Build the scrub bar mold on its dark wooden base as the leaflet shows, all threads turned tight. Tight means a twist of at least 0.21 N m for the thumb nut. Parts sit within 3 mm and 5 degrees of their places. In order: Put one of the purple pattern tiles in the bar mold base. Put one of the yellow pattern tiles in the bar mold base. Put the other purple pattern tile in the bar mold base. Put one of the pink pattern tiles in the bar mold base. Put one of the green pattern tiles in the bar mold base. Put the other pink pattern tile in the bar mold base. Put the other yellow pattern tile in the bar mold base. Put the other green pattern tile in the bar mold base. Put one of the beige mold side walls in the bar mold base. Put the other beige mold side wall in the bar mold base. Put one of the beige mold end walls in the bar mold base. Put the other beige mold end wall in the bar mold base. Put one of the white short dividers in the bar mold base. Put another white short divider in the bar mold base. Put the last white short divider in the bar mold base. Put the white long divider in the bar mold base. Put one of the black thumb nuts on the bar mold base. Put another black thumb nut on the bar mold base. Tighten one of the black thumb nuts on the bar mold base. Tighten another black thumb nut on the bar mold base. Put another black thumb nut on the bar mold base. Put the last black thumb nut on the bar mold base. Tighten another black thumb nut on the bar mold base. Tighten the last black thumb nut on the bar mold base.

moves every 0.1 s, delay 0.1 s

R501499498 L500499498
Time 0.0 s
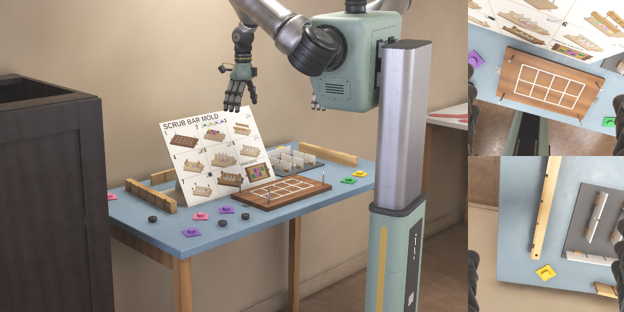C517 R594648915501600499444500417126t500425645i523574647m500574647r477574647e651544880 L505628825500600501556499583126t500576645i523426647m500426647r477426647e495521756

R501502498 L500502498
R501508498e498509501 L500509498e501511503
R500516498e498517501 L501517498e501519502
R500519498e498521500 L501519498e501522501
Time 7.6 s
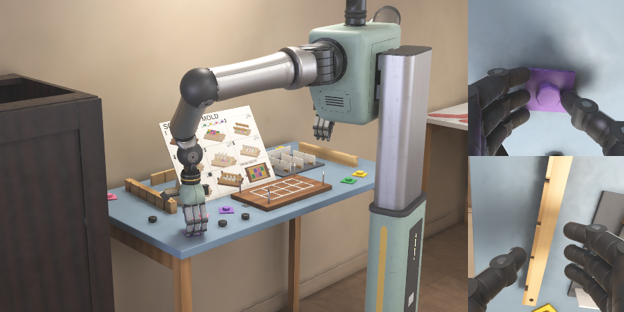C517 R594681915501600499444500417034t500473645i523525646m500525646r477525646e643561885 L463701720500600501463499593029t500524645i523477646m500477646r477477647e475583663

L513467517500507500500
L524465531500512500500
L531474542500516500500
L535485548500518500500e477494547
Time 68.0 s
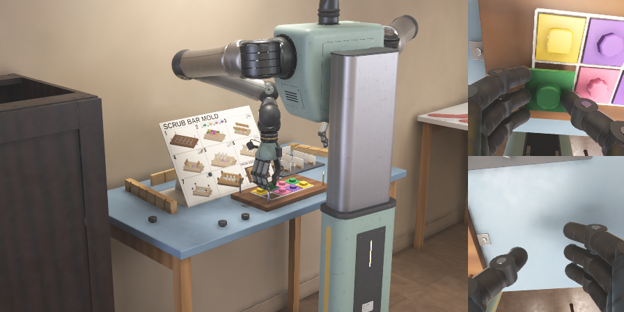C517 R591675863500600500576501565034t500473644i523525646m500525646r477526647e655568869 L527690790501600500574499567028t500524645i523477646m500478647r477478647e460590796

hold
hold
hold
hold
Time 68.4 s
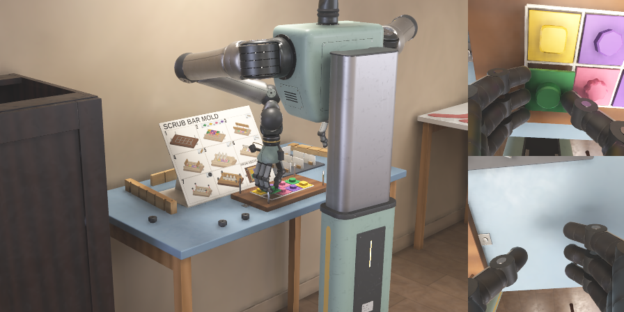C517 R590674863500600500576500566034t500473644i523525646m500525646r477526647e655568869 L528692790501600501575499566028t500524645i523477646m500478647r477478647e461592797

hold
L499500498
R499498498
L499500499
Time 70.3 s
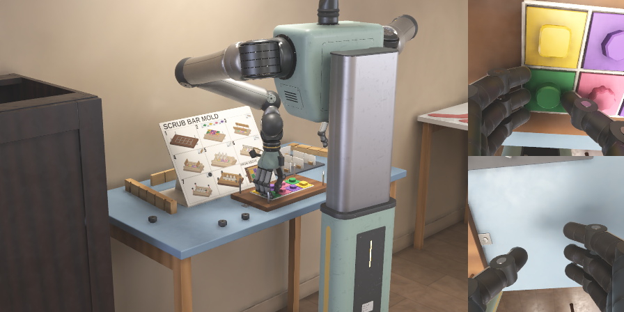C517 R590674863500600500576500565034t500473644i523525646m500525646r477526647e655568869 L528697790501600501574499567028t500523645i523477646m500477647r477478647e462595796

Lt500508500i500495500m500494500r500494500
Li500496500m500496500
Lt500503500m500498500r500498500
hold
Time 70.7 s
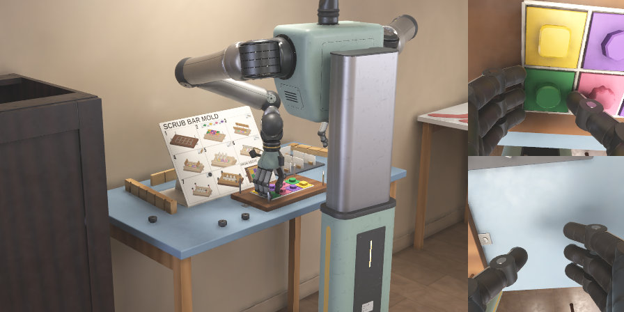C517 R590674863500600500576500565034t500473644i523525646m500525646r477526647e655568869 L528697790501600501574499567039t500529645i523472646m500472646r477472647e462595796

L500493498500499500500
L499482498500497500500t500501501
L490470497500492500500
L476462496500484500500e476463485
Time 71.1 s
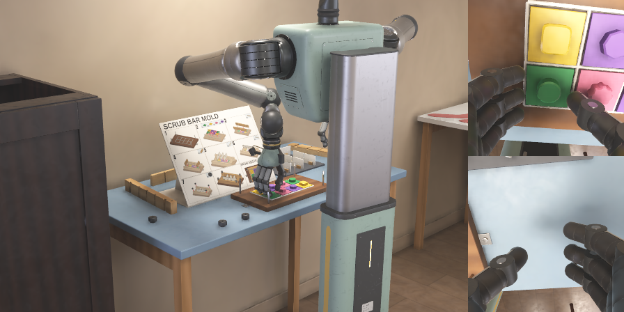C517 R590674863500600500576500565034t500473644i523525646m500525646r477526647e655568869 L528692790501600501572499569040t500530645i523472646m500472646r477472647e460590795

R499499498 L461465493500477500500e463459469
L448476491500472500500e454466449
L442489488500468500500
L440496487499464500500
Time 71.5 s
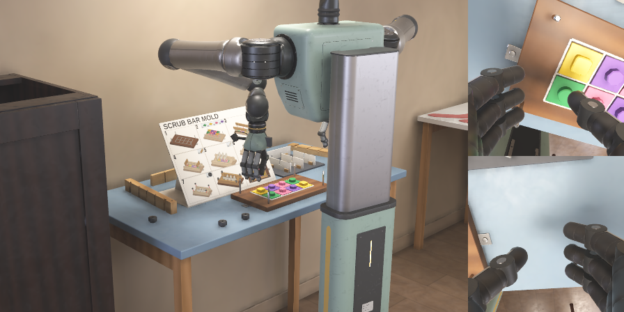C517 R590674863500600500576500565034t500473644i523525646m500525646r477526647e655568869 L510679787501600501543499590041t500530645i523472646m500472646r477472647e441576776

R500499499 L439499485499461500500
L441500481500459500500
L444500477500459501500e485497419
L445499475500458501500e493498422
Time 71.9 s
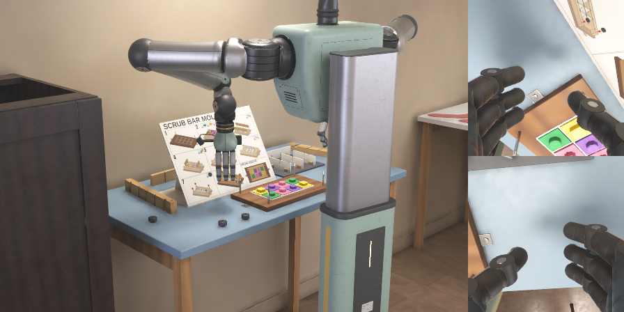C517 R590674863500600500576500565034t500473644i523525646m500525646r477526647e655568869 L484679781501600501485499599041t500530645i523472646m500472646r477472647e428574739

L448499473499458500500e501501426
L451500470499458500500e508504430
L450500469500457501500e513506435
L450499471500458501500
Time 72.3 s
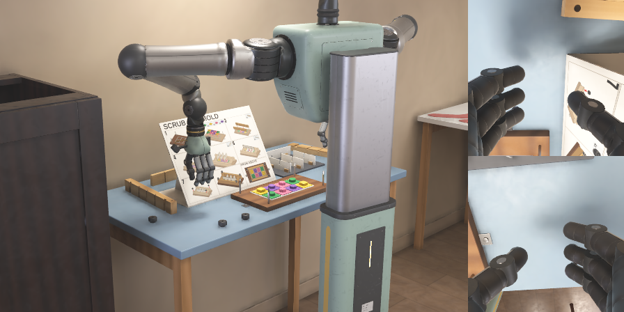C517 R590674863500600500576500565034t500473644i523525646m500525646r477526647e655568869 L461679769501600500429500570041t500530645i523472646m500472646r477472647e431576707

L447500478500458501500
L444500488499459500500
L444499505499460500500
L447499523499461501500
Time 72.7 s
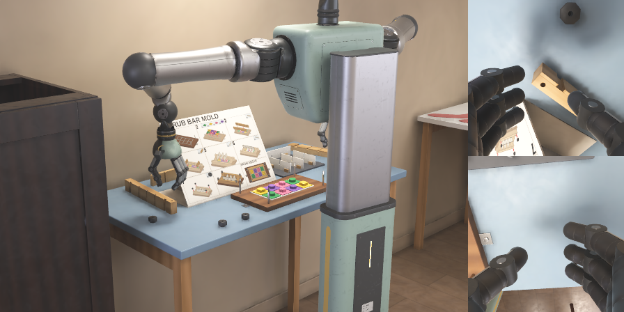C517 R590674862500600500576500565034t500473644i523525646m500525646r477526647e655568869 L440679762501600501403501522041t500530645i523472646m500472646r477472647e435578695

L454499538499463501500
L463499547500466500500e485489554
L482500549500470501500
L506502546500474501500
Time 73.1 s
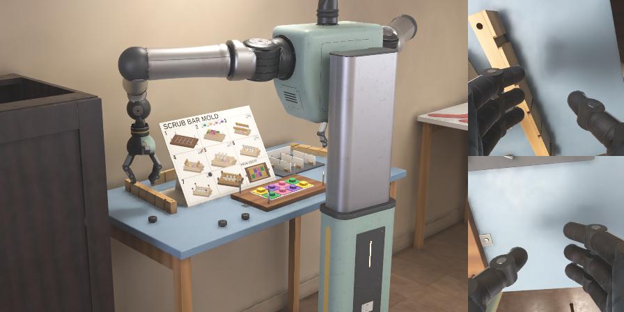C517 R589674863500600500576500565034t500473644i523525646m500525646r477526647e655568869 L418679779501600500408501462041t500530645i523472646m500472646r477472647e428573717

L519508534500482501500
L515515518500490501500
L507515506501495500500
L502508500
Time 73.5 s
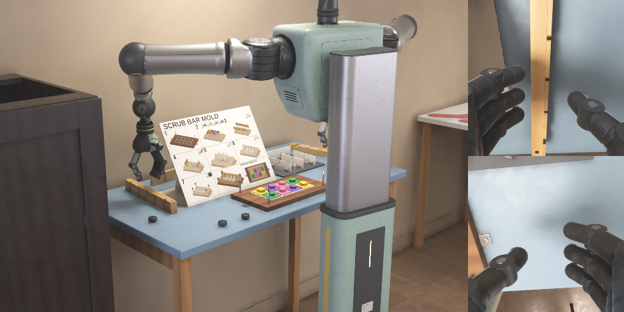C517 R590674863500600500576500565034t500473644i523525646m500525646r477526647e655568869 L423683792500600499419500442041t500530645i523472646m500472646r477472647e428575728

hold
hold
hold
hold
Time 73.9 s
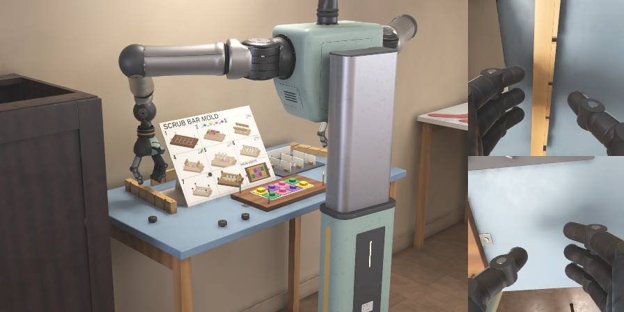C517 R590674863500600500576500565034t500473644i523525646m500525646r477526647e655568869 L423685792500600500420501440041t500530645i523472646m500472646r477472647e428576728

hold
L502499500
hold
hold
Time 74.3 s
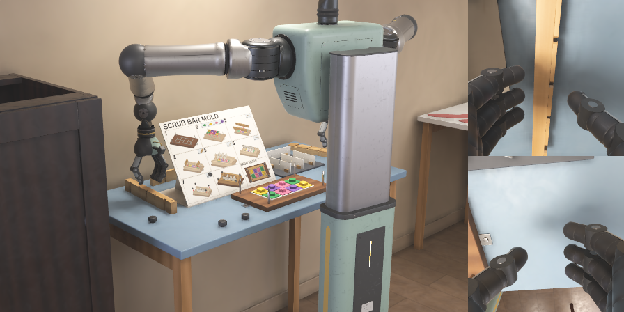C517 R590674863500600500576500565034t500473644i523525646m500525646r477526647e655568869 L424685792500600500420501441041t500530645i523472646m500472646r477472647e428576728

hold
L501513501
L500526503500499500500
L500529502
L501523501
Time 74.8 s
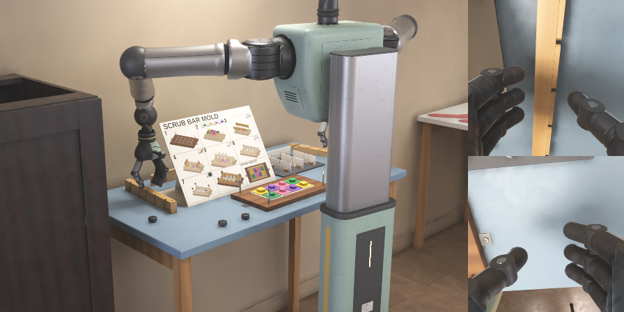C517 R590674863500600500576500565034t500473644i523525646m500525646r477526647e655568869 L424691793500600500420500440041t500530645i523472646m500472646r477472647e428578731

L501513499e500504509
hold
hold
hold
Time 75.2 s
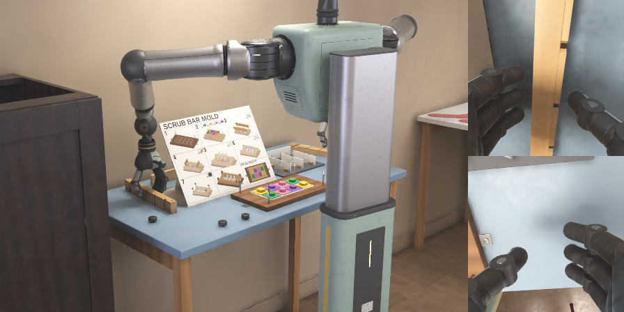C517 R590674863500600500576500565034t500473644i523525646m500525646r477526647e655568869 L423697793500600500420500440041t500530645i523472646m500472646r477472647e428581734

L501499500t500497499i500501500m500501500r500502500
Lt500494499i500505500m500505500r500505500
Lt500491500i500508500m500508500r500508500
Lt500489500i500510500m500510500r500510500
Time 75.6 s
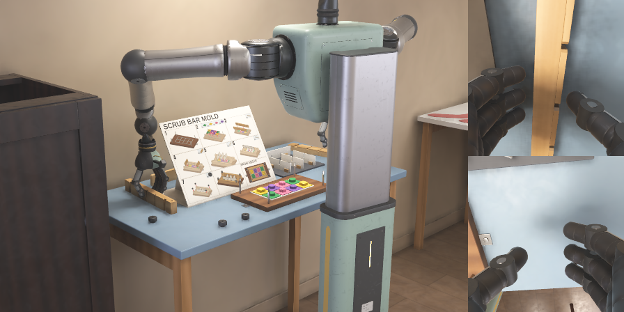C517 R590674863500600500576500565034t500473644i523525646m500525646r477526647e655568869 L424697793500600500420500440037t500528645i523473646m500473646r477473647e428581733

Lt500498500i500501500m500501500r500501500
Lt500487495i500506498m500506498r500507498
Lt500478490i500511496m500511496r500512496
Lt500471484i500516494m500516494r500517494
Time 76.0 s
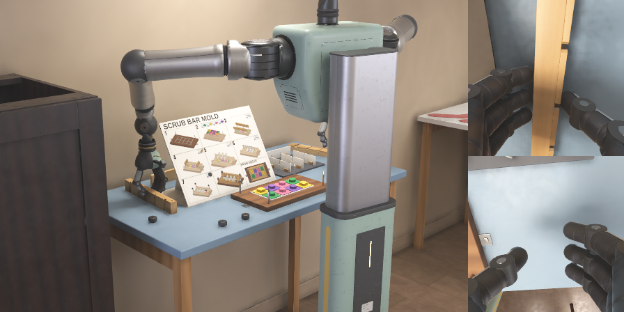C517 R590674863500600500576500565034t500473644i523525646m500525646r477526647e655568869 L424697793500600500420500440020t500519644i523481646m500481646r477481646e428581733

L501497499t500473486m500516495
L501487499i500516494r500516494
L500474499i500516495
L500457499m500516494
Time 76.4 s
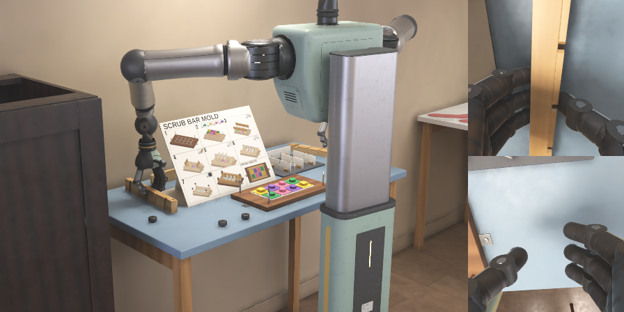C517 R590674863500600500576500565034t500473644i523525646m500525646r477526647e655568869 L424695793500600500420500440018t500517643i523481645m500482646r477482646e428580733

L501444499
L500437499
L500436499e502476491
L501435499499500500500e503470496
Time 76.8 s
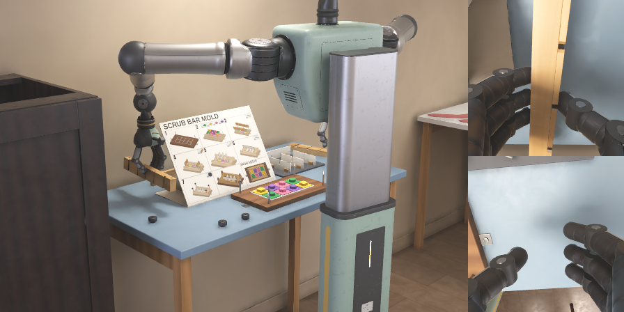C517 R590674863500600500576500565034t500473644i523525646m500525646r477526647e655568869 L423670793500600501420501440018t500517643i523482646m500482646r477482646e428570724

L501434499e504467497
L503433499e507460499
L506435497e508462498
L513438493499500501500e511460496
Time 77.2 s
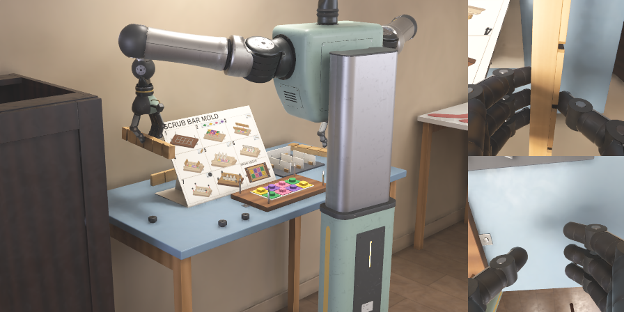C517 R590674863500600500576500565034t500473644i523525646m500525646r477526647e655568869 L424643793500600501420501440018t500517643i523482646m500482646r477482646e431555721

L522443490e515456493
L536459486499502500500e515465488
L551476483499506500500e511479487
L559489490499510500500e507485497
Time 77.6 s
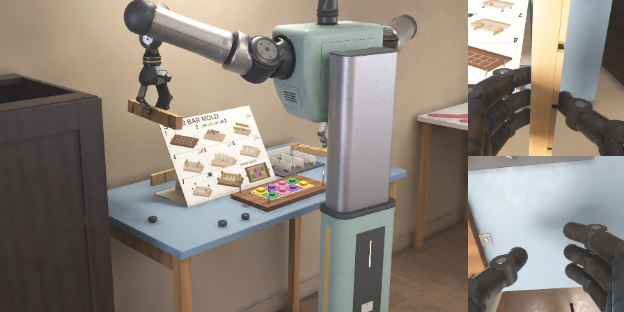C517 R590674863500600500576500565034t500473644i523525646m500525646r477526647e655568869 L436623788500600501418500442018t500517643i523482646m500482646r477482646e436542715

L562496502500512499500e505484512
L562500514499514499500e506478529
L560500523499515499500t500475488i500516494e509473542
L559500529500517499500e512473550
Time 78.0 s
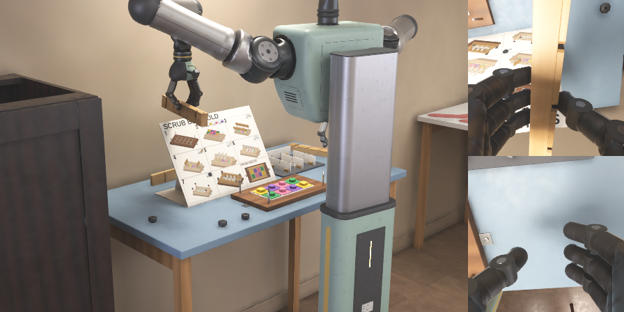C517 R590674862500600500576500565034t500473644i523525646m500525646r477526647e655568869 L462621790499600500409500459018t500517643i523482646m500482646r477482646e439532725

L558499531500518499500e515476553
L560499527500519498500e516483555
L561499522500520498500
L563500516501520498500
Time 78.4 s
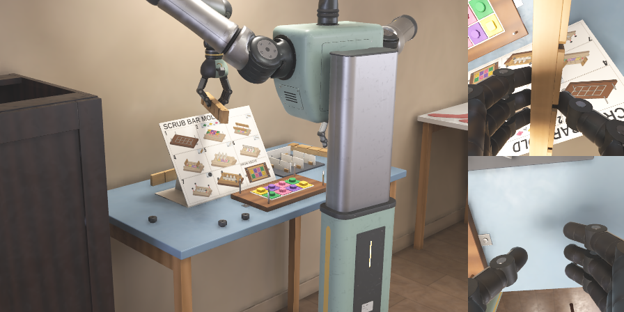C517 R590674863500600500576500565034t500473644i523525646m500525646r477526647e655568869 L484621801500600500402499481018t500517643i523482646m500482646r477482646e445525742

L565500510501521499500
L565499501500521499500e531487542
L565500495500521498500e533488538
L564502489500520498500e535490537
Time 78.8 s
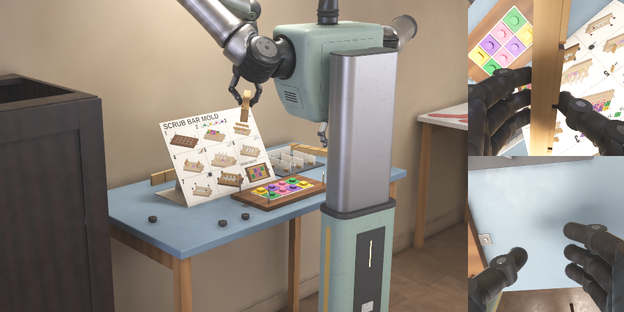C517 R590674863500600500576500565034t500473644i523525646m500525646r477526647e655568869 L511621805500600500401500511018t500517643i523482646m500482646r477482646e457519762

L562507485500520498500e538494538
L557518485500520499500
L551531486500519499500
L540544489500518498500
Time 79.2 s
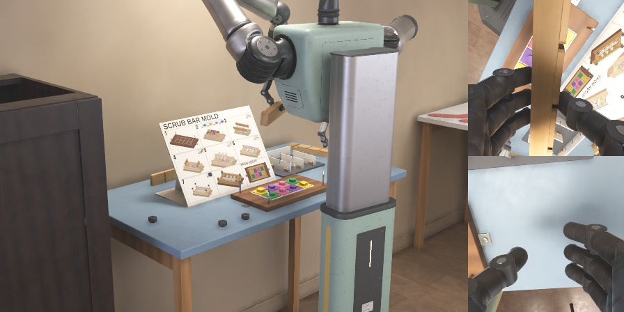C517 R590674863500600500576500565034t500473644i523525646m500525646r477526647e655568869 L540627799500600499410500543018t500517643i523482646m500482646r477482646e480517784

L527554492499517498500e536531547
L515560495499516498500e530538543
L507562497500515498500e525545538
L502562497501514499500e520547533
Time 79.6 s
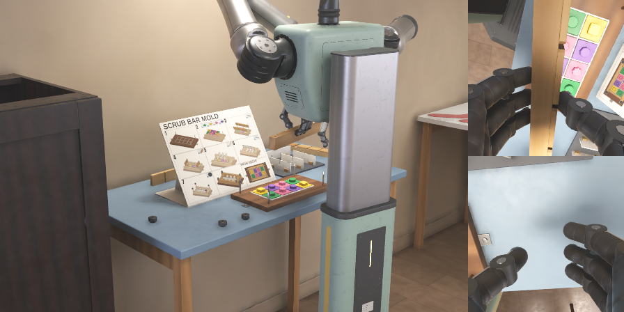C517 R590674863500600500576500565034t500473644i523525646m500525646r477526647e655568869 L550648797501600498421502561018t500517643i523482646m500482646r477482646e492528799

L501558498501511499500e507558529
L501546499500508499500e496559521
L500532499e492547512
L499517498501502500500e494527506
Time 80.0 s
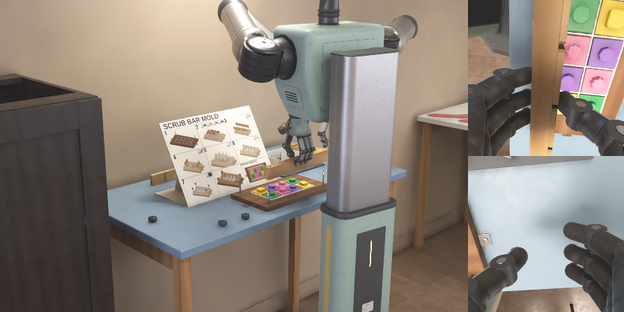C517 R590674863500600500576500565034t500473644i523525646m500525646r477526647e655568869 L551674796501600498433503574018t500517643i523482646m500482646r477482646e496555812

hold
hold
L501499499
hold
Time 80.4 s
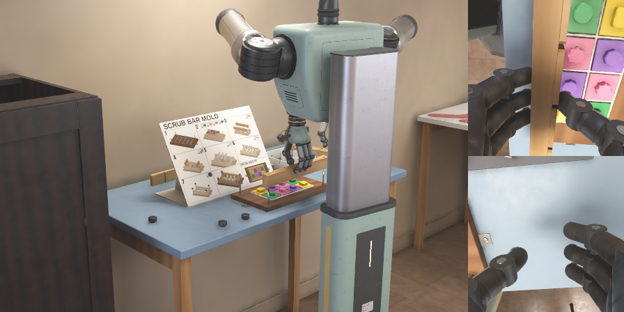C517 R590674863500600500576500565034t500473644i523525646m500525646r477526647e655568869 L550677796501600498434502575018t500517643i523482646m500482646r477482646e495558813

L500500500
L500501500499500500500i500517493m500516494e495509500
L501502499e494513500
L500502498e494514500
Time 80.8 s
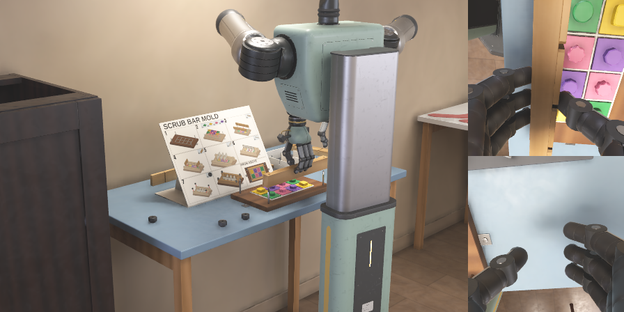C517 R590674863500600500576500565034t500473644i523525646m500525646r477526647e655568869 L551678797501600497434503575018t500517643i523482646m500482646r477482646e494561813

L500504499e494513501
L500505499e495515500
L500504498
L499502498
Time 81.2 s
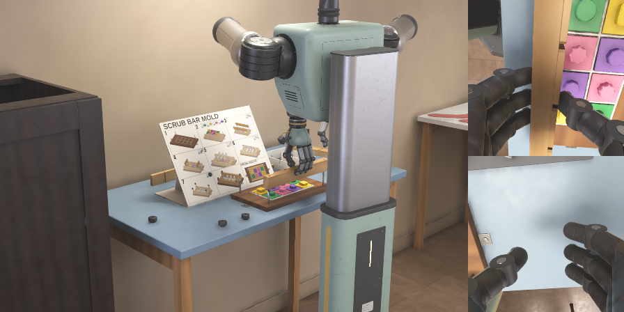C517 R590675863500600500576500565034t500473644i523525646m500525646r477526647e655569869 L551679797501600497434503575017t500517643i523482646m500482646r477482646e492566813

hold
hold
L502500498
L504499498
